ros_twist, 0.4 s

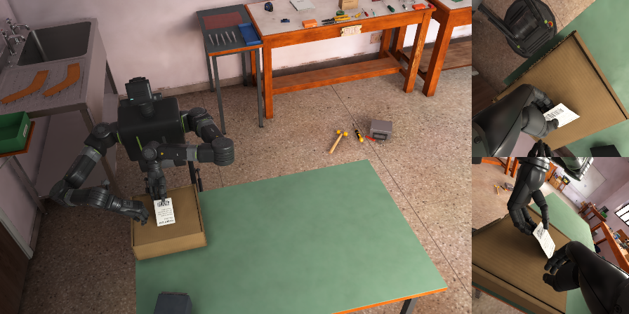R 489 -87 149, 0 7 -100, -3 100 7, 4, tips 15 37 125, 21 56 125, 4 56 125, -13 57 121, -28 59 109. L 412 16 154, 87 1 -50, 50 9 86, 15, tips 15 -32 124, 21 -62 126, 4 -62 125, -13 -63 122, -28 -64 109. Base. Camera 1657 236 1499, -73 7 -68, 17 98 -8

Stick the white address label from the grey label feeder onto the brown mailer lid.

right_twist: {linear: {x: 0.000, y: 0.000, z: 0.000}, angular: {x: 0.00, y: 0.00, z: 0.00}}
right_gripper: {position: 0.004}
right_thumb: {thumb_x: 0.000, thumb_y: 0.000, thumb_z: 0.000}
right_index: {index_x: 0.000, index_y: 0.000, index_z: 0.000}
right_middle: {middle_x: 0.000, middle_y: 0.000, middle_z: 0.000}
right_ring: {ring_x: 0.000, ring_y: 0.000, ring_z: 0.000}
right_little: {little_x: 0.000, little_y: 0.000, little_z: 0.000}
left_twist: {linear: {x: -0.015, y: 0.000, z: -0.035}, angular: {x: 0.00, y: 0.00, z: 0.00}}
left_gripper: {position: 0.015}
left_thumb: {thumb_x: 0.000, thumb_y: 0.000, thumb_z: 0.000}
left_index: {index_x: 0.000, index_y: 0.000, index_z: 0.000}
left_middle: {middle_x: -0.003, middle_y: 0.000, middle_z: 0.000}
left_ring: {ring_x: 0.000, ring_y: 0.000, ring_z: 0.000}
left_little: {little_x: 0.000, little_y: 0.000, little_z: 0.000}
cmd_vel: {linear: {x: 0.000, y: 0.000}, angular: {z: 0.000}}
